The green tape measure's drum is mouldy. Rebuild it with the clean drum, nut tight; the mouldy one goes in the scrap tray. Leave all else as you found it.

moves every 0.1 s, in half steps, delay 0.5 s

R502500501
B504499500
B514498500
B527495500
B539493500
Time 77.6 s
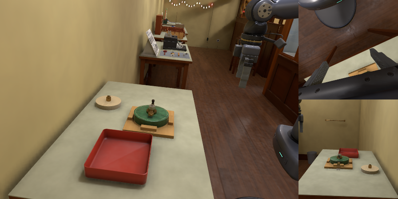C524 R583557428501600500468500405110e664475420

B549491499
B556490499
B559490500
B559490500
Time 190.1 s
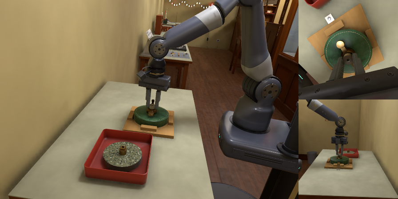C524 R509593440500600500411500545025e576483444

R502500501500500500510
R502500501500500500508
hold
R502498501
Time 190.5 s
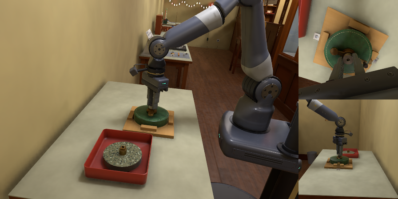C524 R509593440500600500447500585025e576483444

R502498501500496500500
R502498501500462500500
R502498501500418500500
R502498501500396500500
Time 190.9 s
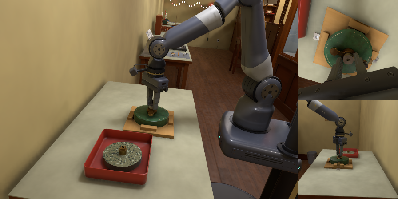C524 R509593440500600500447500585035e576483444

R502498501500390500500
R502500501500390500500
R502500501500390500500
R502498501500390500500
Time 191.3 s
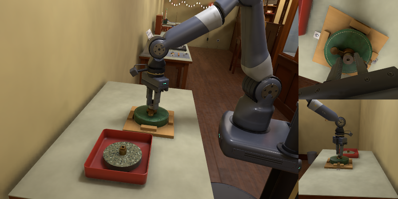C524 R509593440500600500438500578033e576483444

R502498501500388500500
R502498501500388500500
R502500501500390500500
R502500501500390500500
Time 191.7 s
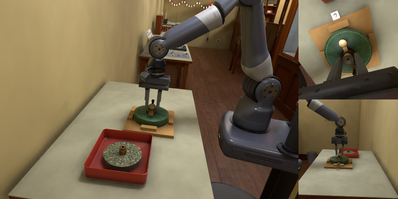C524 R509593440500600500400500509033e576483444

R502500501500390500500
R502498501500390500500
R502498501500390500500
R502498501500390500500
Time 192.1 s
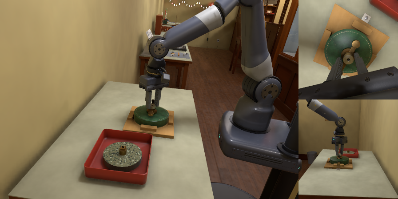C524 R509593440500600500427501432033e576483444

R502500501502390501500
R502500501502390501500
R502498501500390500500
R502498501500390500500
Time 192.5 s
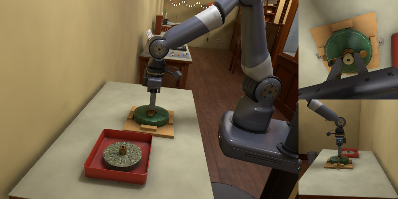C524 R509593440500600500502500400033e576483444

R502500501500390500500
R502500501500390500500
R502498501502390501500
R502498501502390501500
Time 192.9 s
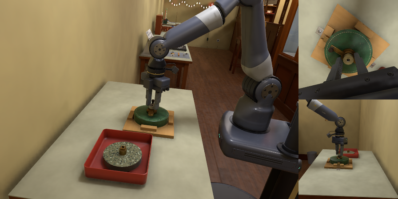C524 R509593440500600500576500435033e576483444

R502498501500390500500
R502500501500390500500
R502500501500392500500
R502498501502428501500
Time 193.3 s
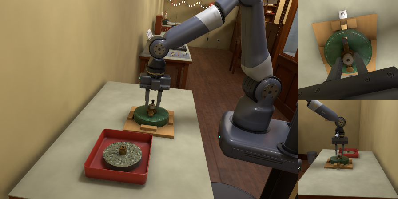C524 R509593440500600500599500513033e576483444

R502498501500470500500
R502498501500494500500
hold
R502500501500502500467
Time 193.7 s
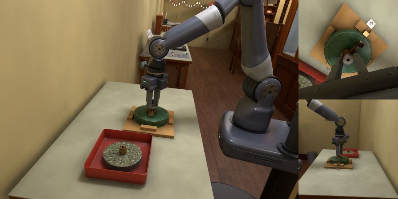C524 R509593440500600500557500582033e576483444

hold
R502498501500500500500
R502498501
R502498501500502500500
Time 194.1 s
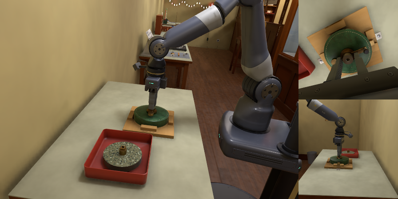C524 R509593440500600500527500596033e576483444

R502498501500538500500
R502498501499582502500
R502498501499604502500
R502498501500610500500
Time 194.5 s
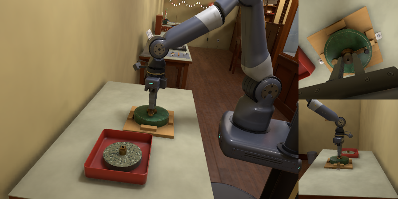C524 R509593440500600500528500596024e576483444

R502498501500612500500
R502498501499610502500
R502498501499610502500
R502498501499612502500
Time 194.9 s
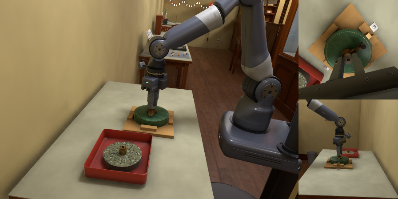C524 R509593440500600500563500578024e576483444

R502498501499610502500
R502498501499610502500
R502498501499610502500
R502498501499610502500
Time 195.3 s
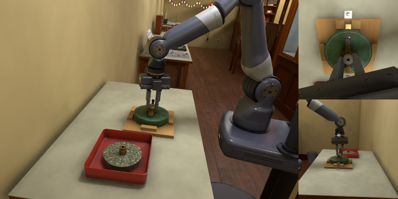C524 R509593440500600501600500505024e576483444

R502498501499610502500
R502498501499612502500
R502498501499610502500
R502498501497610500500
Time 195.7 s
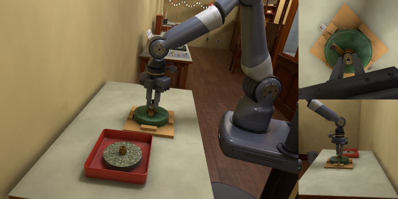C524 R509593440500600500570500429024e576483444

R503498500497610500500
R503498500499610502500
R502498501499612502500
R502498501497610500500
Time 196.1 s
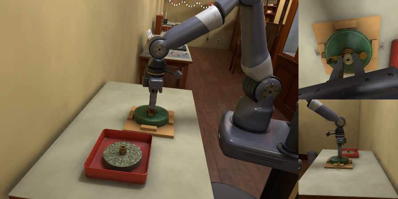C524 R509593440500600501494501400024e576483444

R502498501499610502500
R502498501499610502500
R502498501499610502500
R502498501499610502500
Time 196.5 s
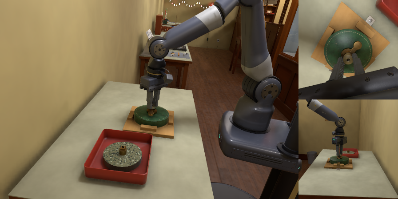C524 R509593440500600501422500437024e576483444

R502498501499610502500
R502498501499608502500
R502498501500574500500
R502498501500528500500
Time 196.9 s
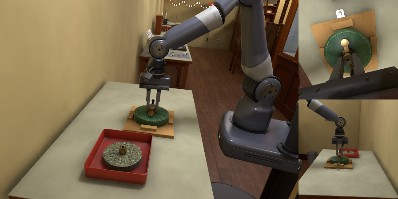C524 R509593440500600500401500516024e576483444

hold
hold
R502498501500500500510
R502498501500500500509
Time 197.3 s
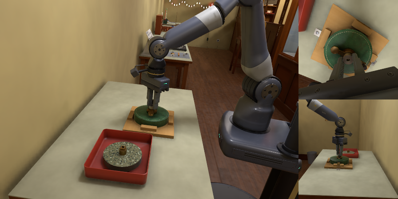C524 R509593440500600500442500582024e576483444

hold
hold
R502500501500482500500
R502500501500440500500
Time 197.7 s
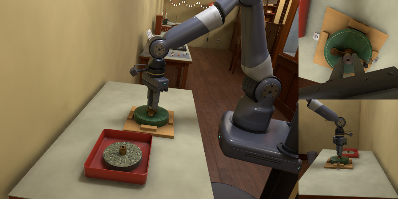C524 R509593440500600500447500585024e576483444

R502498501500404500500
R502498501500392500500
R500498500500390500500
R500500500500390500500
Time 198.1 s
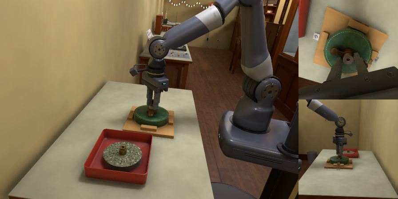C524 R509593440500600500446500584033e576483444

R502500501500388500500
R503498502500390500500
R502498501500392500500
R502500501500390500500
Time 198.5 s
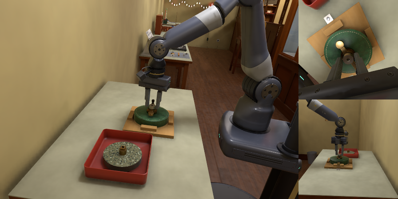C524 R509593440500600500404500529033e576483444

R502500501500388500500
R502498501500390500500
R502498501500392500500
R502498501502390501500
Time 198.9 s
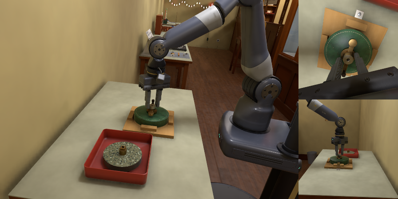C524 R509593440500600500414500448033e576483444

R502500501502390501500
R503500500500390500500
R502500501500390500500
R502498501500390500500
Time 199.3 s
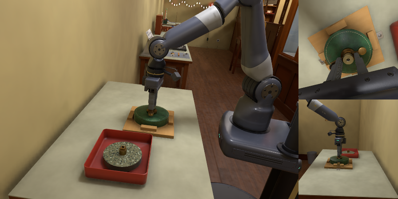C524 R509593440500600500481500402033e576483444

R502498501501390498500
R502498501502388501500
R502500501502388501500
R502498501500390500500
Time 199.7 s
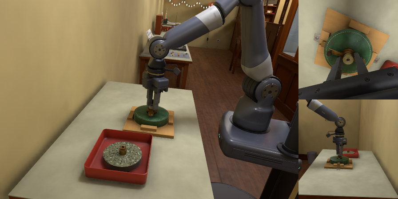C524 R509593440500600500560500420033e576483444

R502500501500390500500
R502500501500390500500
R502498501502390501500
R502498501502390501500
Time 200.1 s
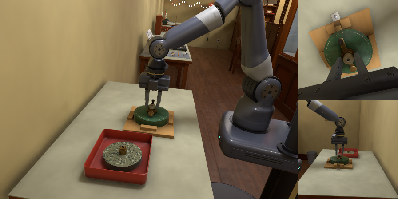C524 R509593440500600500600500492033e576483444

R502498501500408500500
R502500501500450500500
hold
hold
